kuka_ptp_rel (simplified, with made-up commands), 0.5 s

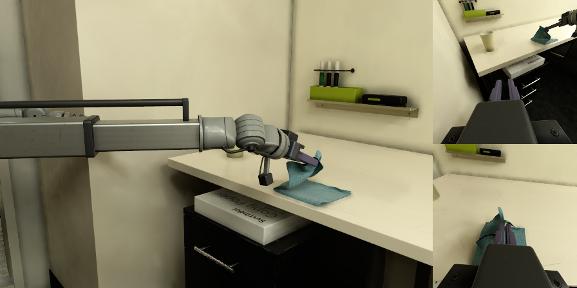R joints 35 187 187 50 -41 -58, 902 -615 823, 91 -2 -42, -2 -100 1, 3. L joints -27 15 15 0 -24 0, 628 -125 828, 81 -41 -41, -45 -89 0, 14. Torso joints 436. Camera 149 -1140 1068, 63 74 -22, 76 -65 0

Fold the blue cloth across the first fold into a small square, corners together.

R: PTP_REL {A1 0.83, A2 19.5, A3 19.5, A4 -12.91, A5 -8.06, A6 8.72}
R: GRIP(5.6)
